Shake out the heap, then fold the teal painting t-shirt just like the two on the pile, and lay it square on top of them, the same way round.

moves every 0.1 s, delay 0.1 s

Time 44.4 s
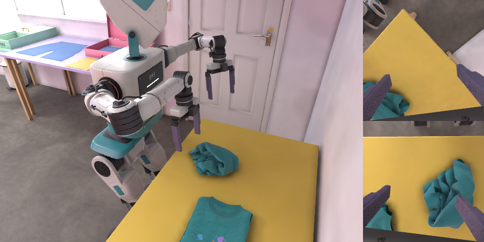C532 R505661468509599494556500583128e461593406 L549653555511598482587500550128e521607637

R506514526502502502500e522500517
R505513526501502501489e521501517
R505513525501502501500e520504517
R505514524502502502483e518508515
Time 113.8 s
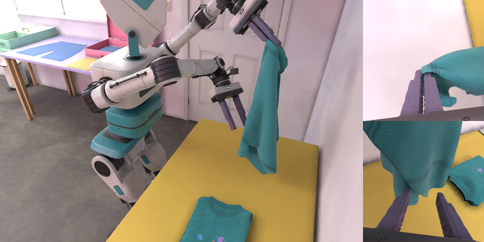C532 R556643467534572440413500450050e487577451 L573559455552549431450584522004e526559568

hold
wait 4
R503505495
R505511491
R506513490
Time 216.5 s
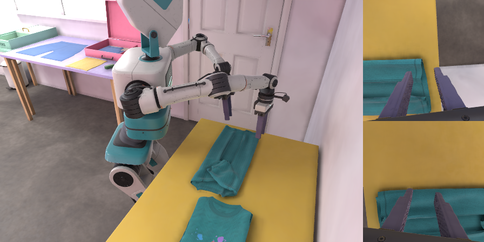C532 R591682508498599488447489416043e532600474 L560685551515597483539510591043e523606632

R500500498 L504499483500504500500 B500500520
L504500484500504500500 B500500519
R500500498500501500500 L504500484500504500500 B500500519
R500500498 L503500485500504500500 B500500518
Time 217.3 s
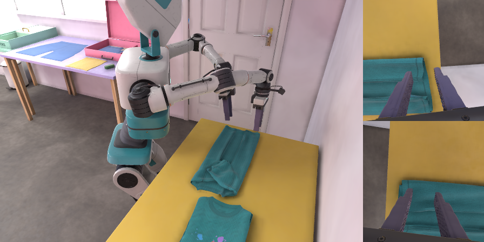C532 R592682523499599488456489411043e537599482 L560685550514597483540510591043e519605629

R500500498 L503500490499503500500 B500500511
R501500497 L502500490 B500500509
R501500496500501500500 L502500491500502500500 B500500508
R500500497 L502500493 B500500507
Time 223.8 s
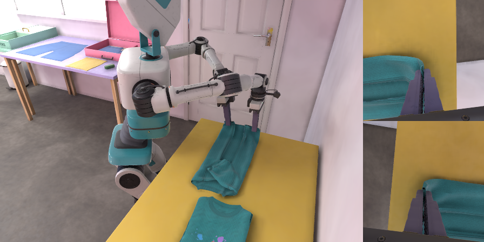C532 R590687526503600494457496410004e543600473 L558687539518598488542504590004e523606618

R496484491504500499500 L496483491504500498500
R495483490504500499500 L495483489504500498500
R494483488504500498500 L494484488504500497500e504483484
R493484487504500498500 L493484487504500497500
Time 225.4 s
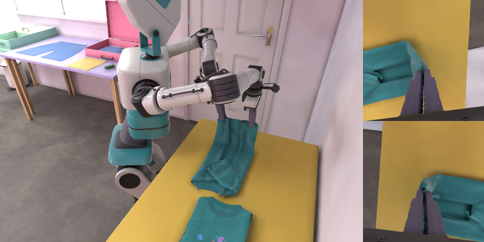C532 R577663501512598513458517411004e530582429 L546662513528596505542483589004e528587584

R492495483 L492495483
R492496483501500500500 L492496483501500499500
R492497483 L492497483
R492497483501500500500 L491497483
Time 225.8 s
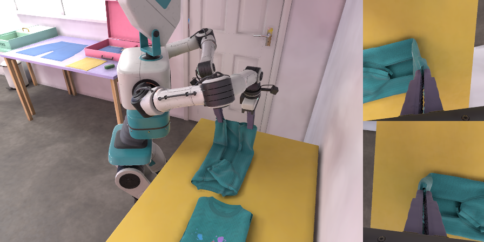C532 R574661493513598515458519411004e525581421 L542660505530595506542482589004e527586576

R492497483 L491497483501500499500
R492498483 L492497483
R492498483501500500500 L492498483
R493499485501500499500 L493499485500501499500
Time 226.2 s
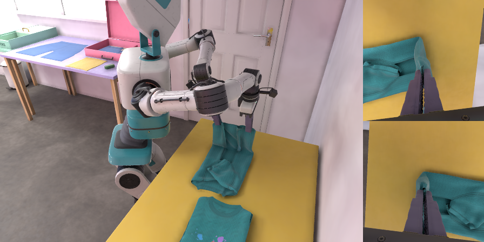C532 R570660485513598515458519411004e519583413 L539659498531595507542480589004e526585567

R496500491 L495500491
L499500497
hold
R500500500
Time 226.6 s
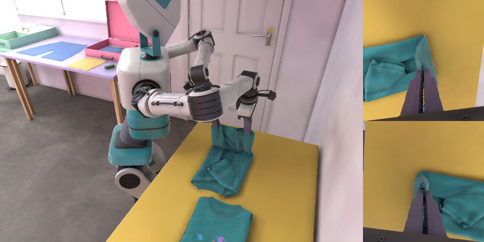C532 R568659481514598516458521411004e516584409 L537659493532594507542479588004e525585563

hold
hold
hold
hold
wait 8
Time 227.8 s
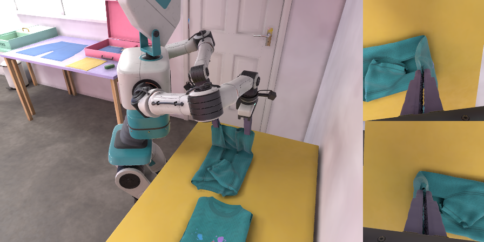C532 R568659481514598516458520411004e516584409 L537659494532594507542480588004e525585563

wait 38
R500500501
L500500501501499500500 B500500499
R501500501 B500500498
R501500501 B500500496
R501500502 L501499501 B500500495
R501500503501499500500 L501499502 B500500494
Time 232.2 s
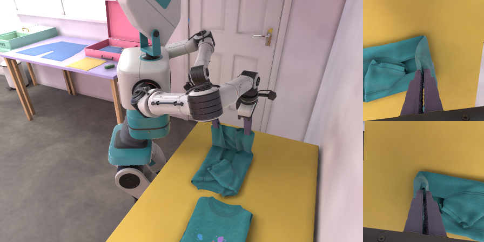C532 R568659481514598516458520412004e516584409 L537659493532594507542479588004e525585562

R501500504 L501500504500499500500 B500500493
R501500505500499500500 L501500504500498500500 B500500491
R502500506500498500500 L501500504 B500500490
R503500507 L502500505500499500500 B500500489
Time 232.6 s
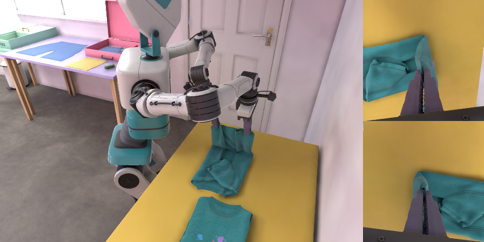C532 R568659479514598516457521412004e514584409 L536659493532594507543479588004e526585562

R503499508500498500500 L502500506500498500500 B500500488
R503499509500498499500 L502500507500497500500 B500500487
R503500510500498499500 L502500507 B500500486
R504500511501497500500 L503500508500498500500 B500500485
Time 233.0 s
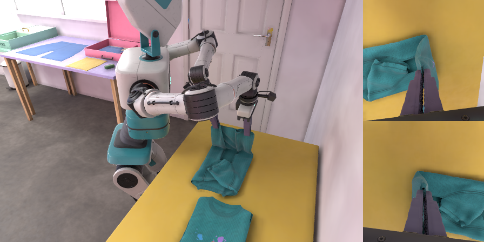C532 R568659479514598516457520412004e512583409 L536659492532595506543480588004e528585561

R504500512501497500500e508496510 L503500509500497500500 B500500484
R505500512500497500500 L503500509501497500500 B500500482
R505500513500497500500 L503500509501497500500 B500500481
R505500514501497500500 L504500510500496500500 B500500481
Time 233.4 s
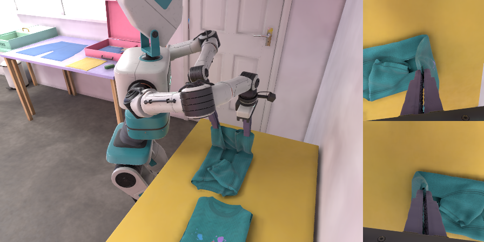C532 R567659478514598516456520413004e510582410 L536659491532595506544479587004e531584560

R506500515501497499500 L504500512500496500500 B500500481
R506500516500496499500 L504500512500496500500 B500500480
R506500516500496500500 L504500512501496500500 B500500479
R506500516500496500500 L504500512501496500500 B500500478
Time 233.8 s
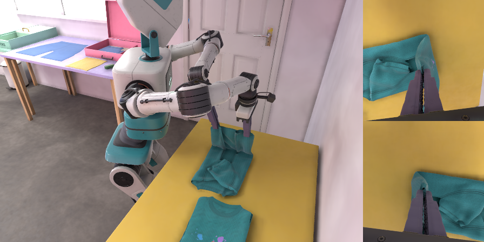C532 R567659477515598516456521413004e508582411 L536659491532595506544480587004e534584559

R506500516500496500500 L504500513500496500500 B500500477
R506500518500496500500 L504500513500496500500 B500500477
R507499519501496500500 L505500513501496500500 B500500477
R507499519501496499500 L505500514501496500500 B500500476
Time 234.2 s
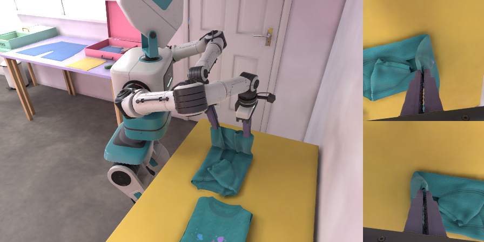C532 R567659476514598515455520413004e506581412 L536659490532595506545480587004e538583557

R507500518500496499500 L505500514500495500500 B500500476
R508500519500495500500 L505500514500495500500 B500500476
R508500520500495500500 L505500515500496500500 B500500476
R507500520500495500500 L505500515500495500500 B500500476
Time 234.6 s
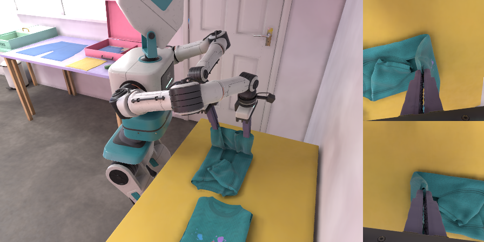C532 R567659476514598516455521413004e503582414 L536659490532595506545479587004e542583555

R507500520501495500500 L505500514501495500500 B500500476
R507500519501496499500 L505500514501495499500 B500500475
R507500519500496499500 L505500515500495499500 B500500475
R508500520500495500500e512499517 L505500515500496500500 B500500476
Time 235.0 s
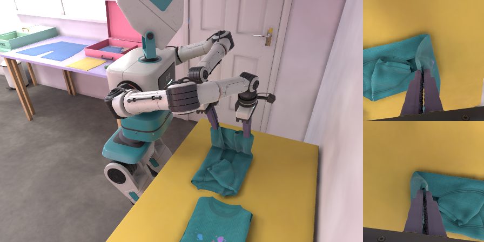C532 R566659476514598516454521414004e500583416 L535659490532594506545479587004e546583552

R508500521500495500500 L505500515501496500500 B500500477
R508500519500495500500 L505500515501495500500 B500500477
R507500519501496500500 L505500514500495500500 B500500477
R507500519501496499500 L505500514500495500500 B500500477
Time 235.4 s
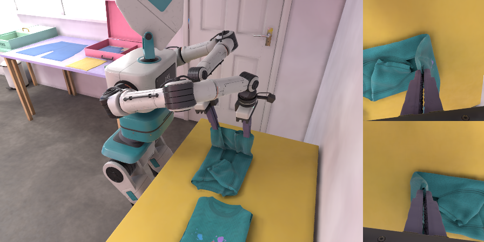C532 R567659476514598515455520413004e498583420 L535659490533594506546479586004e550582550

R507500519500496499500 L505500514500496500500 B500500478
R507500518500495500500 L505500513500496500500e502496512 B500500479
R507500518500495500500 L504500513501495500500 B500500480
R507500518500496500500 L504499513501495500500 B500500480
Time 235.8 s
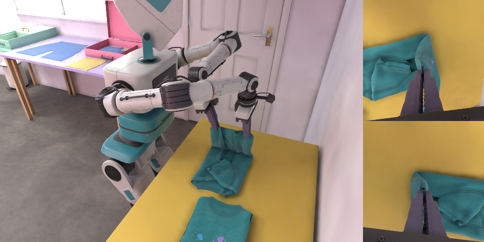C532 R567659476514598516455521413004e495584423 L536659490533594505546479587004e553582549

R506500517500496500500 L504500513500496500500 B500500480
R506500516500496499500 L504500512500497500500 B500500481
R506500515501497499500 L504500511500497500500 B500500483
R506500515501497500500 L504500511501496500500 B500500484
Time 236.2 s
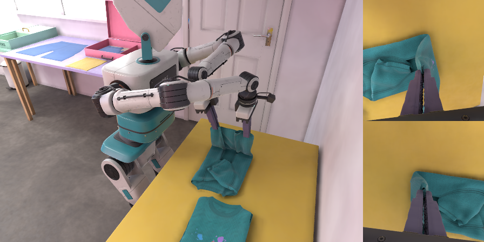C532 R567659476514598515455520413004e494586426 L535659490532594505545479587004e556581547

R506500515500497500500 L504500511501496500500 B500500485
R505500514500497500500 L504500510500497500500 B500500485
R505499513500497500500 L503500510500497500500 B500500486
R505499511500497500500 L503500509500497500500 B500500488
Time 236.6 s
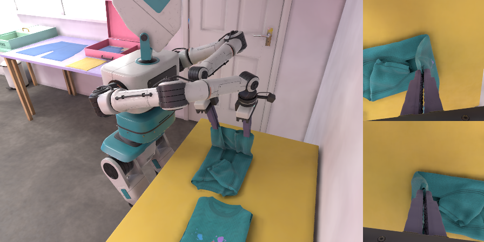C532 R567659477514598516455521413004e492587429 L536659491532594506545479587004e559581546

R504500511500497500500 L503500508500497500500 B500500489
R504500511500497499500 L503500508 B500500490
R503500510 L503500507501498500500 B500500491
R503500508501498500500 L502500506501498500500 B500500492
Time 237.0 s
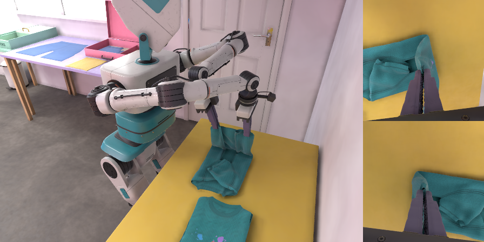C532 R567659478514598516456520412004e491588432 L536659491532595506544480587004e561581545

R503500507 L502500505500498500500 B500500493
R503500506500499500500 L502500505500498500500 B500500495
R502500506500499500500 L501500504 B500500497
R501500505500499500500 L501500503 B500500498
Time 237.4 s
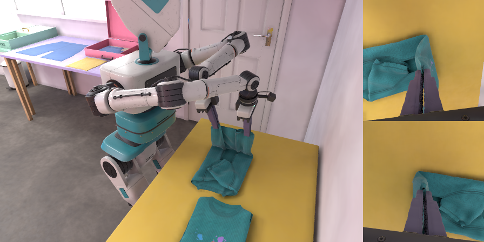C532 R568659478514598516456521413004e491588433 L536659492532595506543479588004e562582545

R501500503500499500500 L501500502500499500500
R501500502 L501499502
R501500502
L500500501
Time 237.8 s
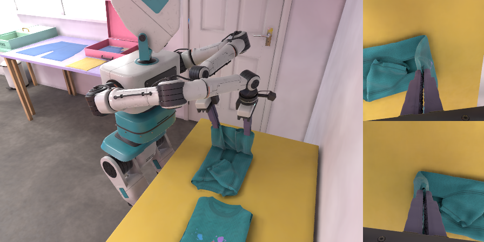C532 R568659480514598516457521412004e492589434 L537659493532595507543479588004e562582545

hold
hold
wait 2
R496500493 L496500493
R493501486501500500500 L492501485501500499500
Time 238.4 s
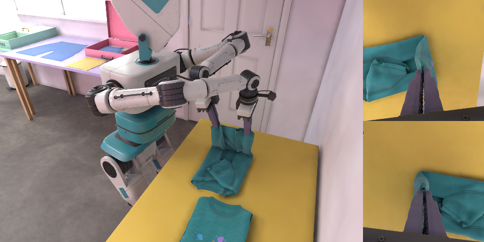C532 R568659480514598516457521412004e492589435 L537659493532595507543479588004e562582546

R492502482502500499500 L491502482
R492503483 L491503483
R492503485501499500500 L492503484501500500500
R492503485 L492503484
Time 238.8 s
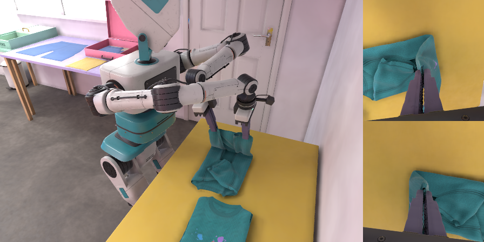C532 R565660473515597518457522412004e488589427 L533660486533594508542478588004e559582537

R492504485501500500500 L492504484
R493504485 L492504485500499499500
R493504485501500499500 L493504486501499499500
R493505486 L493505486
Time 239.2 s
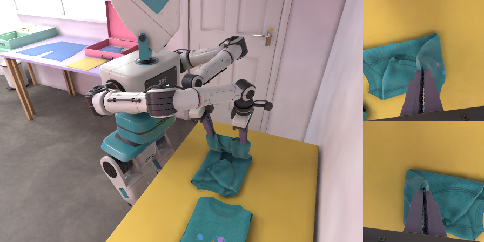C532 R561662466514597519458523412004e484589421 L530661479533594509542477588004e556583528

R493506486501500500500 L493506486
R493506486501499500500 L493506486501500499500
R493507486 L493506486
R493508486501500500500 L493507486
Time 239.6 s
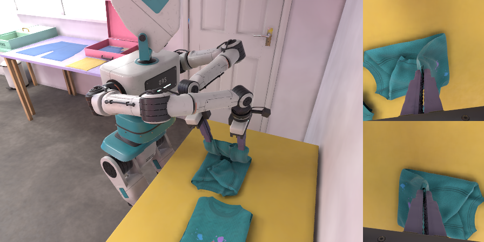C532 R558664460515597520459525412004e480591415 L527664473534594511541475588004e552585521

R494509487 L494509486
R494509487501500499500 L494510487501501500500
R494509488501500499500 L494510487
R494510488 L494510488501500499500
